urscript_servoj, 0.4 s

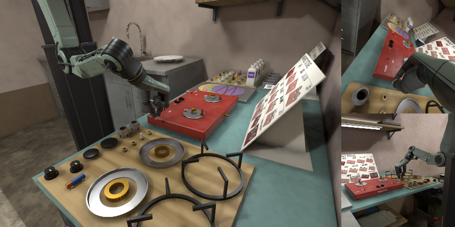R joints -33 10 93 36 -94 -73, 392 351 86, -1 0 -100, -37 93 0, 0, tips 19 46 148, 22 67 150, 8 54 76, -14 52 68. Torso joints 755. Base. Camera 1005 258 373, -88 21 -43, 26 97 -4
servoj([-0.5745, 0.1760, 1.6219, 0.6349, -1.6421, -1.2780])
rq_move(255)
set_thumb([0.019, 0.046, 0.148])
set_index([0.022, 0.067, 0.150])
set_middle([0.008, 0.054, 0.076])
set_ring([-0.014, 0.052, 0.068])
set_torso([0.755])
set_base([0.000, 0.000, 0.0000])

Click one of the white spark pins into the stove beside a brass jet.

servoj([-0.7624, 0.2630, 1.5461, 0.6554, -1.6189, -1.2216])
set_thumb([0.022, 0.058, 0.144])
set_index([0.024, 0.054, 0.145])
set_ring([-0.014, 0.051, 0.068])
set_base([0.000, 0.000, 0.0004])
